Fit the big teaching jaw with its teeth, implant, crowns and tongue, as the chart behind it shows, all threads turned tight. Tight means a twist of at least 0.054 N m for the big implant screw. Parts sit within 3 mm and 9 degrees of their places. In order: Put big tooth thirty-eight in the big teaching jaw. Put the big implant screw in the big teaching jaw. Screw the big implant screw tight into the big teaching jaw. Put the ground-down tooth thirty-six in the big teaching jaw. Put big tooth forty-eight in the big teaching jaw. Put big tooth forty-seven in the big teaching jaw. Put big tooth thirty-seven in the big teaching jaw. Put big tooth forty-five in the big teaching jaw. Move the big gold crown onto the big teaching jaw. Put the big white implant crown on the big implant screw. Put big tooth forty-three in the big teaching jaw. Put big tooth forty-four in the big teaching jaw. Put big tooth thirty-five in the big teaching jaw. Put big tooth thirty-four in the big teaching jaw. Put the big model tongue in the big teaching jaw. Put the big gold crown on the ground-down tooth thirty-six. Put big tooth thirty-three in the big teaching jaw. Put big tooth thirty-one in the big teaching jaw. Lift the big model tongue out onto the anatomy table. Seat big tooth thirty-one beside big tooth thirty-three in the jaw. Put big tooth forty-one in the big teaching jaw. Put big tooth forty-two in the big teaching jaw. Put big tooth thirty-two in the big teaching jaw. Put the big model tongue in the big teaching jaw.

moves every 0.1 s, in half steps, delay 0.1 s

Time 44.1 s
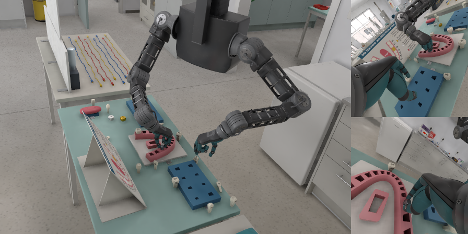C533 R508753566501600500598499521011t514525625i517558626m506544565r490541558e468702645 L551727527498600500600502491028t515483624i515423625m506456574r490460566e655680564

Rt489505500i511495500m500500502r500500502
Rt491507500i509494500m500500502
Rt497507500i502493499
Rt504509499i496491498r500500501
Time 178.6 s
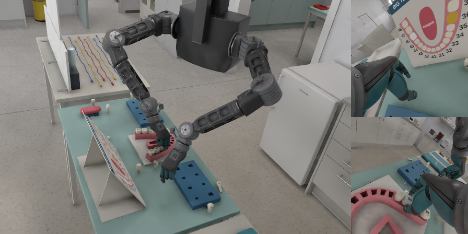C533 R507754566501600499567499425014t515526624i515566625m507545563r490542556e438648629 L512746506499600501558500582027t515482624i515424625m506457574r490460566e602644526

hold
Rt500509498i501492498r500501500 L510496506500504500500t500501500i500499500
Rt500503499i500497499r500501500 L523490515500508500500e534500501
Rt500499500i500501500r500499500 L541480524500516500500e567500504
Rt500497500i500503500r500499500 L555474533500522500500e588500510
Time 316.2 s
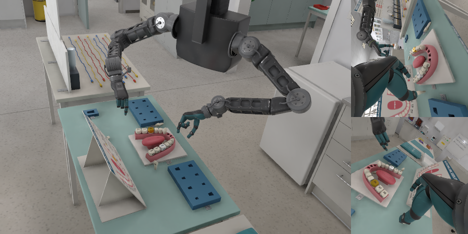C533 R457726596500600499542499409052t515501624i515592625m506544574r490540565e438680707 L533731564467579448586502449028t515483624i515423625m506457574r490460566e650661548

R571540451 L538484411543468478500
R566538453500498500500 L535484415540470482500
R565538456 L535486418539472485500
R563538457 L534488416540472486500
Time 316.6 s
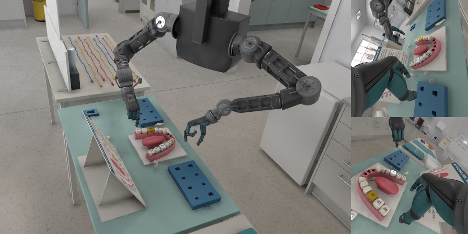C533 R472734586500600500543500410052t515501624i515592625m506544574r490540565e444692695 L542729546488594470595502469028t515483624i515423625m506457574r490460566e653649547

R562536458 L535488415543470487500
R554532461 L534488420540472491500
R541524470 L526490440532478493500
R529516481 L517494462522486495500
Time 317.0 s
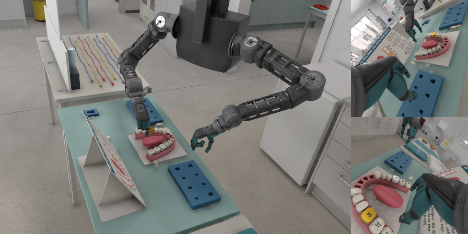C533 R484741578500600500543500410052t515501624i515592625m506544574r490540565e451699686 L549726531498600495599501487028t515483624i515423625m506457574r490460566e655645547

R513508491 L506498486
hold
L501502502
hold
R501502502 L500500500
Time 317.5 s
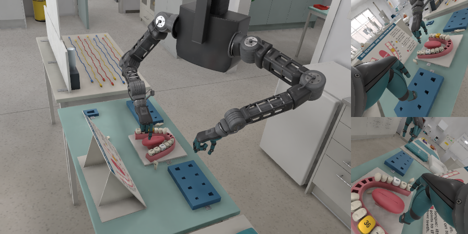C533 R485742577500600499543499410052t515501624i515592625m506544574r490540565e452700685 L550726529499600500599501490028t515483624i515423625m506457574r490460566e655645547

R509508504
R519514511
R532522515
R539530519t500501500i500499500
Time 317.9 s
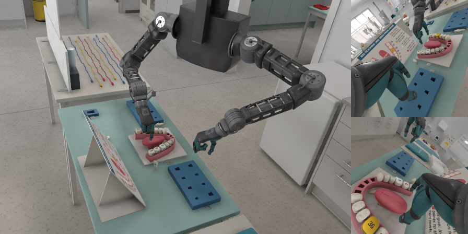C533 R488744578500600499543499410052t515501624i515592625m506544574r490540565e453701686 L550726529499600500599501490028t515483624i515423625m506457574r490460566e655645547

R538538517t500506501i500495501m500500499
R530542514499500498500t500502500i500499500m499500500
R515540508t501506500i501495500m500500499
R506536504t501510500i501491500m500500497r500501498
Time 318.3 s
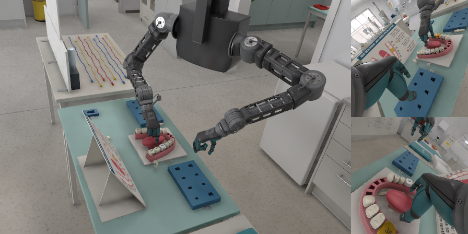C533 R495753582501600499542499409046t515505625i515589626m506544574r490540565e458704689 L550726529499600500599501490028t515483624i515423625m506457574r490460566e655645547

R500526500t501500500i500501500m500500501r500500501
R500518500t500497500i500503500r500500501
hold
hold
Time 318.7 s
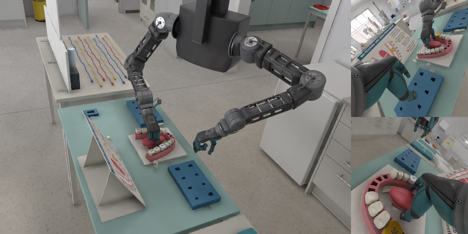C533 R495757582501600499542499409044t515506625i515588626m506543574r490540566e458704690 L550726529499600500599501490028t515483624i515423625m506457574r490460566e655645547

Rt500501500i500499500
Rt500504500i500497500
Ri500497500
Rt500503500i500497500
Rt500503500i500496500
Rt500503500
Rt500503500i500496500
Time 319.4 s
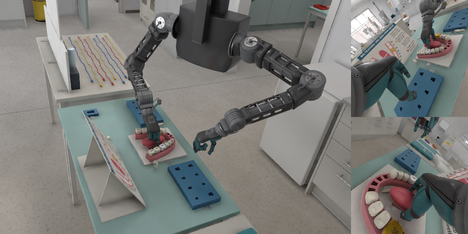C533 R495757582501600499542499409039t515510625i515584626m506543575r490540566e459704690 L550726529499600500599501490028t515483624i515423625m506457574r490460566e655645547

Rt500503500i500496500
Rt500503500i499500500
Rt500503500
Rt500502500i500496500
Rt500507499i501490499m500500497r500500498
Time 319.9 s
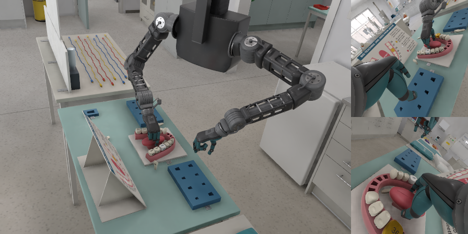C533 R495757582501600499542499409034t515513625i515582626m506544575r490540566e459704690 L550726529499600500599501490028t515483624i515423625m506457574r490460566e655645547

Rt501513498i502485498r500500497
Rt501514498m500500497r500500497
Rt501516498i501485498m500500497r500500497
Rm500500497r500500497
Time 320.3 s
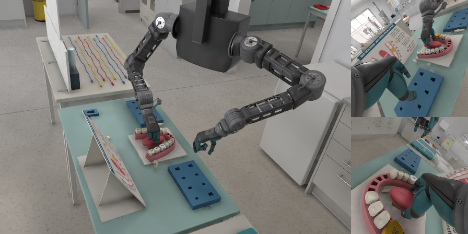C533 R495757582501600499542499409032t515514624i516580626m506544571r490540563e459704690 L550726529499600500599501490028t515483624i515423625m506457574r490460566e655645547

R500500500m500500497r500500497
Rt501515498m500500497r500501497
R500496500
R500492500m501500497r500501497
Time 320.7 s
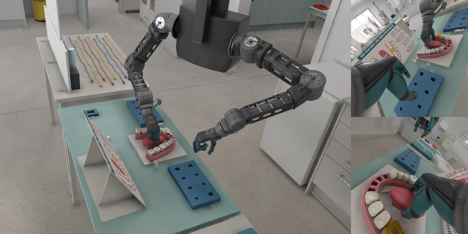C533 R495757582501600499542499409032t515514624i515579625m506544567r490541559e459704690 L550726529499600500599501490028t515483624i515423625m506457574r490460566e655645547

R500480500
R500470500m500500497r500501498
R498454501
R496442502
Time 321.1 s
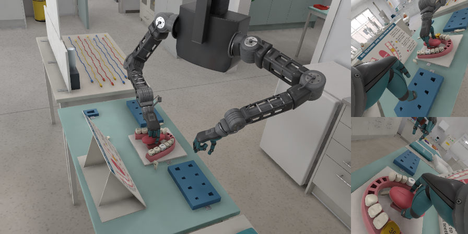C533 R495751582501600499542499409032t515514624i515579625m506544564r490542556e457703690 L550726529499600500599501490028t515483624i515423625m506457574r490460566e655645547

R485438510m500501499r500501499
R470446520
R445460541
R422476559
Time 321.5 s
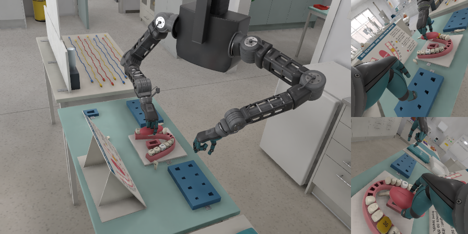C533 R489740586501600499543499409033t515514624i515579625m506545563r490543555e451698694 L550726529499600500599501490028t515483624i515423625m506457574r490460566e655645547

R403488574
R392496579e453416589
R390500580
R393502581
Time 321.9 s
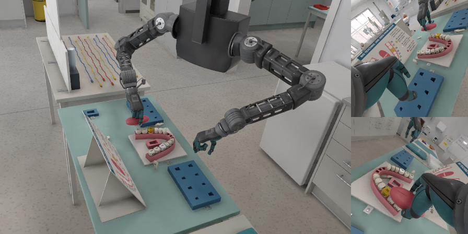C533 R470738600501600499543498410033t515514624i515579625m506545563r490543555e443686708 L550726529499600500599501490028t515483624i515423625m506457574r490460566e655645547

R405508570
R423518557
R451532536
R474542520
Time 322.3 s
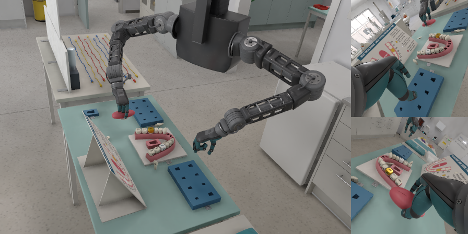C533 R450742614501600499542498409033t515514624i515579625m506545563r490543555e436665720 L550726529499600500599501490028t515483624i515423625m506457574r490460566e655645547

R491550509
R497556504
R500554500
R502550499
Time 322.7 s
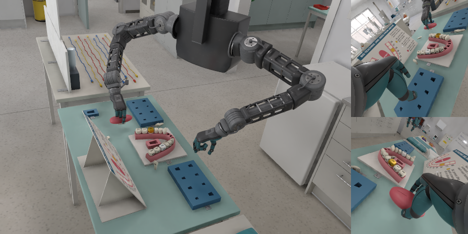C533 R449752616501600499542499409033t515514624i515579625m506545563r490543555e438669720 L550726529499600500599501490028t515483624i515423625m506457574r490460566e655645547

R500538500
R500524500
R500510500
R500504500
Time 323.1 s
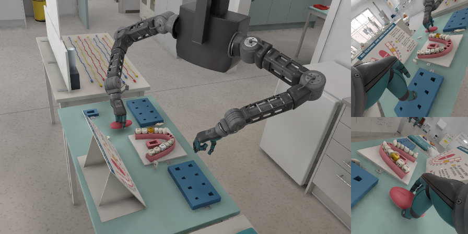C533 R449759615501600499542499409033t515514624i515579625m506545563r490543555e440675719 L550726529499600500599501490028t515483624i515423625m506457574r490460566e655645547

hold
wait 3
R498500501
R498502501
R500504500
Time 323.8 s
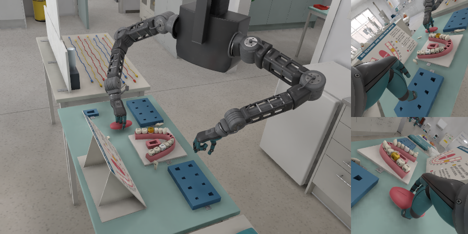C533 R449760615501600499542499409033t515514624i515579625m506545563r490543555e441675718 L550726529499600500599501490028t515483624i515423625m506457574r490460566e655645547

hold
R500502500
hold
R500502500
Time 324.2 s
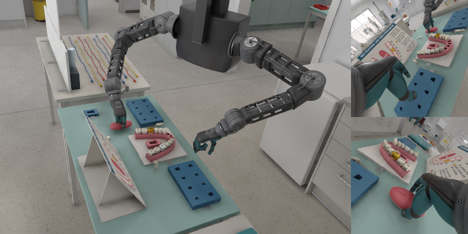C533 R449761616501600499542499409033t515514624i515579625m506545563r490543555e441676718 L550726529499600500599501490028t515483624i515423625m506457574r490460566e655645547

hold
R499502498
R499504498
R500500500
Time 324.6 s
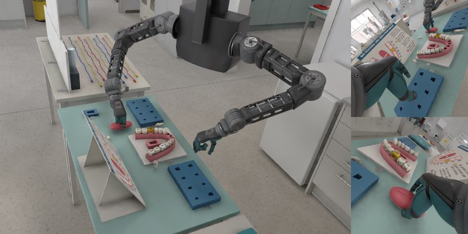C533 R449761615501600499542499409033t516514624i515579625m506545563r490543555e441676718 L550726529499600500599501490028t515483624i515423625m506457574r490460566e655645547

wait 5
Rt500514498
Rt500507499i501493499
Rt500499500i500501500
Rt500498500i500503500
Rt500496500i500504500
Rt500495500i500505500m500499503r500499503
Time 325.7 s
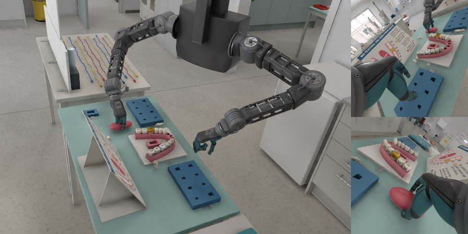C533 R449761615501600499542499409035t515513624i515581625m506545563r490543555e441676718 L550726529499600500599501490028t515483624i515423625m506457574r490460566e655645547

Ri500503500m500499507r500499505
Rt500498500m500498507r500499505
Rm500500506r500499506
R500494500m500500505r500499505
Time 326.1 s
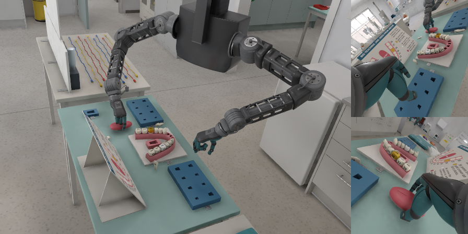C533 R449761615501600499542499409041t515508624i515585625m506543569r490542560e441676718 L550726529499600500599501490028t515483624i515423625m506457574r490460566e655645547

R500482500r500499504
R500464500
R500444500r500499501
R507432492r500500501
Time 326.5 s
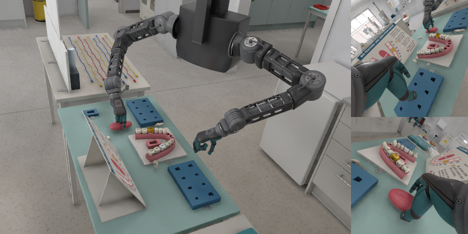C533 R449757615501600499542499409041t515508624i515585625m506543574r490541565e440674719 L550726529499600500599501490028t515483624i515423625m506457574r490460566e655645547

R518430482500498500500t499501500i500499500
R536442464500496500500t499512500i500488500
R555460450500494500500t500512500
R577478430500492500500t500511500i500490500
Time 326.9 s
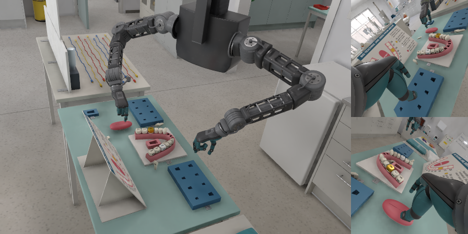C533 R453743612500600499544499410037t515511624i515582626m506543574r490540566e437669719 L550726529499600500599501490028t515483624i515423625m506457574r490460566e655645547

R594490415500488500500t500502500
R600498409500488500500t500502500i500498500
R598500410500488500500t501500500i500497500
R594500415500488500500t501506499i501492499m500500499r500500499
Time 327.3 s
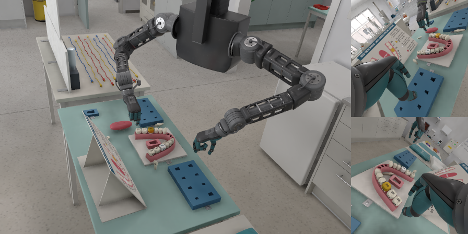C533 R474741593500600499551499414023t515520624i515573626m506543574r490540566e444692698 L550726529499600500599501490028t515483624i515423625m506457574r490460566e655645547

R594498415500488500500t500503500i500497500m500501500r500499500
R594500415500488500500t500501500i500502500r500499500
R594500415498488501500m500500501r500500501
R585500424498490501500
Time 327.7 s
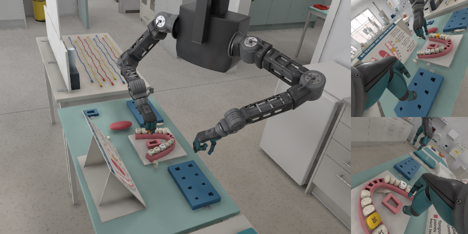C533 R494741575500600500559500419019t515523624i515570625m506544574r490540566e453702676 L550726529499600500599501490028t515483624i515423625m506457574r490460566e655645547

R574498434500492500500t500499500
R555500450500494500500
R537500468497496499500
R519500484497496499500
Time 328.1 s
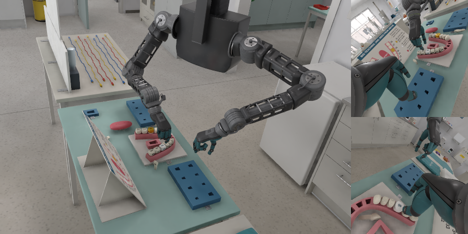C533 R509740562500600500563500423020t515522624i515572625m506543574r490540567e461704662 L550726529499600500599501490028t515483624i515423625m506457574r490460566e655645547

R506500495500498500500
hold
R500500500
Rt500501500i500499500
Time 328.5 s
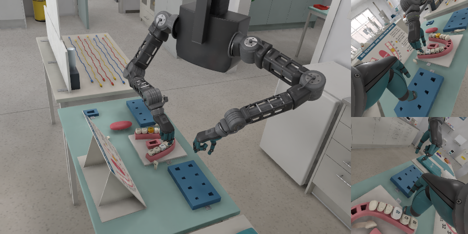C533 R510740561500600500564500423020t515522624i515572625m506543574r490540567e461704661 L550726529499600500599501490028t515483624i515423625m506457574r490460566e655645547

R500500509499496498500t500512500i500488500
R499500521499490498500
R500502545497478499500t500502499i500497499r500500499
R502506571496464497500t501507498i501493498m500500499r500500498
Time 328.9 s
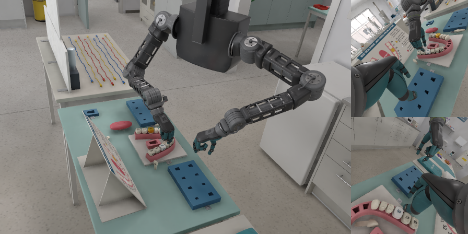C533 R510740564501600499568498427006t515532624i515562626m506543574r490540567e459704665 L550726529499600500599501490028t515483624i515423625m506457574r490460566e655645547

R503512590497456495500t500501500i500497500m500501500r500500499
R502520597497450495500t500507499i501491499m500500499r500500499
R501528582498456496500t501510498i502489497m500500497r500500497
R501532555500470496500t500498501i500502501m500500501r500500501
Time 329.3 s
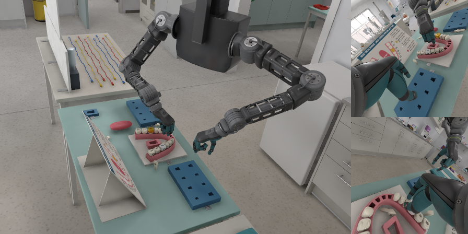C533 R511744582504600496588495452000t515536623i516556624m506544573r490540565e452700676 L550726529499600500599501490028t515483624i515423625m506457574r490460566e655645547

R501528529501486497500t500500501i500501500m500500501r500500501
R501524511t499496502i499507502m500500502r500500502
R501516502500498500500r500500501
hold
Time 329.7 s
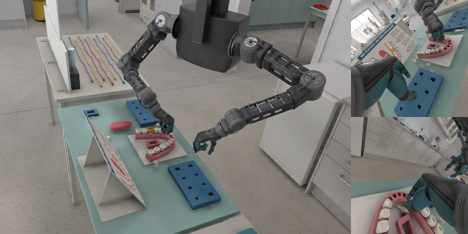C533 R511749588506600497592494461000t515536624i517556624m506544574r490540565e451700679 L550726529499600500599501490028t515483624i515423625m506457574r490460566e655645547

hold
hold
R500500500
R500504500
R500508500
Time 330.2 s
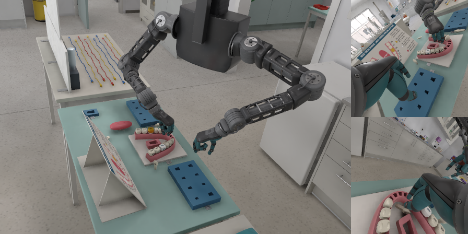C533 R511750588506600497592493461002t515534625i516559625m507544574r490540566e452701679 L550726529499600500599501490028t515483624i515423625m506457574r490460566e655645547

R500512500
R500512500
R500510500
R500510500
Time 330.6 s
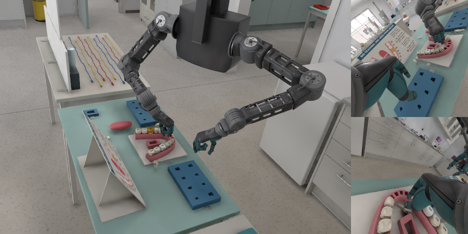C533 R511752588506600497592493461002t515534625i516559625m507544574r490540566e452701679 L550726529499600500599501490028t515483624i515423625m506457574r490460566e655645547

R500510500
R500510500
R500510500
R500512500
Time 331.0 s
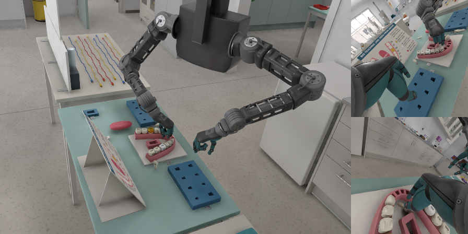C533 R511754588506600497592493461002t515534625i516559625m507544574r490540566e452701679 L550726529499600500599501490028t515483624i515423625m506457574r490460566e655645547

R500512500
R500512500
R500510500
R500510500
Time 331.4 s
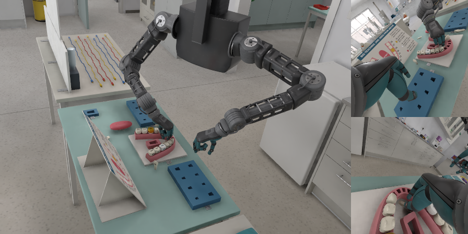C533 R511757588506600497592493461002t515534625i516559625m507544574r490540566e453702679 L550726529499600500599501490028t515483624i515423625m506457574r490460566e655645547

R500510500503500501500
R500512500
R500510500500500500500
R501510502
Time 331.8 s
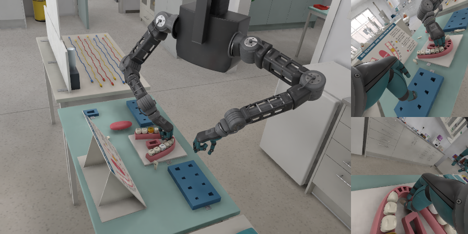C533 R511759587506600498592494461001t515534625i516558625m507544574r490540566e454702678 L550726529499600500599501490028t515483624i515423625m506457574r490460566e655645547

R500498500
hold
R502498499i499502500
hold
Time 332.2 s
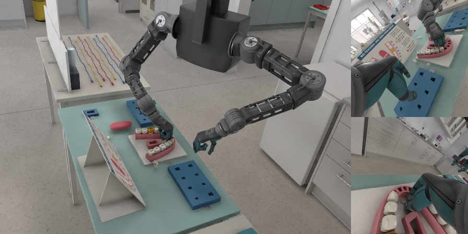C533 R511759587506600497592494461002t515534625i516558625m507544574r490540566e454702678 L550726529499600500599501490028t515483624i515423625m506457574r490460566e655645547

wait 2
R500500500i499502501
R497500504
R496502504
R496504502
R497504499i500499500
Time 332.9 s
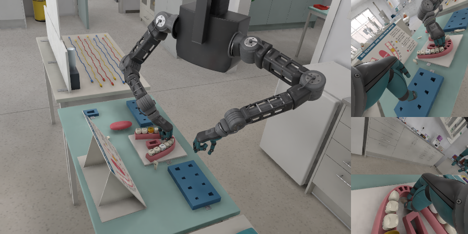C533 R510759588506600497592494461002t515534625i515560626m507544574r490540566e453702679 L550726529499600500599501490028t515483624i515423625m506457574r490460566e655645547

R500504500
R500504500
R500506500
R500506500
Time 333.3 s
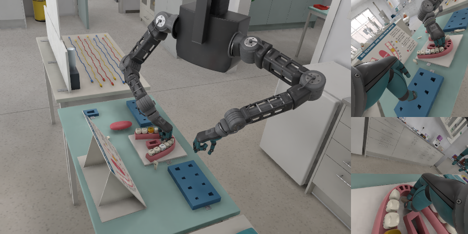C533 R510760588506600497592494461002t515534625i516559626m507544574r490540566e454702679 L550726529499600500599501490028t515483624i515423625m506457574r490460566e655645547

hold
R500500500
Ri500501500
Ri500501499
hold
Ri500502500
hold
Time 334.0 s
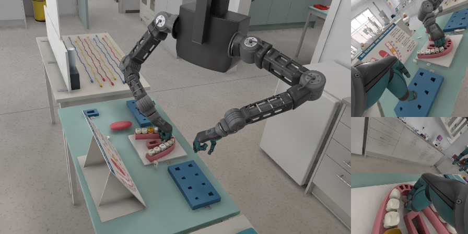C533 R510760588506600497592494461001t515534625i516558625m507544574r490540566e454702679 L550726529499600500599501490028t515483624i515423625m506457574r490460566e655645547

Rt500502500i499503501
R503500501t500507500i500498501
hold
Rt500507499i500496500
Ri501494500
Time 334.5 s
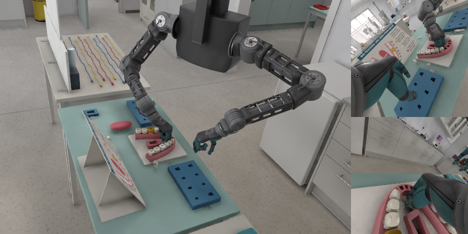C533 R510760588506600497592494461000t515541625i516556626m507543574r490540566e454702679 L550726529499600500599501490028t515483624i515423625m506457574r490460566e655645547

R501500497i501495500
R502500495497500499500t501504499i501496498
R504502494t501510497i502491496m500500498r500500498
R501500502500500500500t501506498i501495498m500500497r500500497
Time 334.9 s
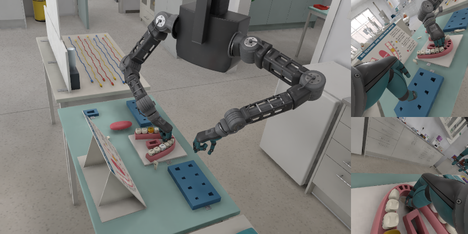C533 R510760587506600496592493461000t515542625i517554626m507543573r490540566e454702679 L550726529499600500599501490028t515483624i515423625m506457574r490460566e655645547

Rm500500497r500500497
Rt500505499m500500497r500500497
Rt500504499r500501498
Ri500495498m500501498r500501498
hold
